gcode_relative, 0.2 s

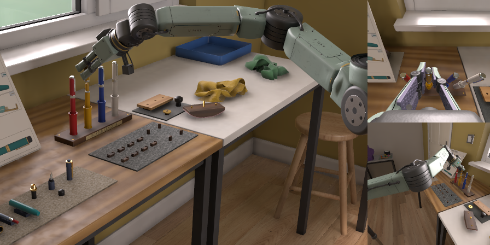R 988 39 184, 76 -5 -65, -6 -100 0, 13. Base. Camera -15 1311 680, 45 -81 -37, -87 -49 4

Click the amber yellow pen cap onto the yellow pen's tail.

G91 G1 X0.0 Y-0.7 Z-6.4 A0.0 B0.0 C0.0 S0.0
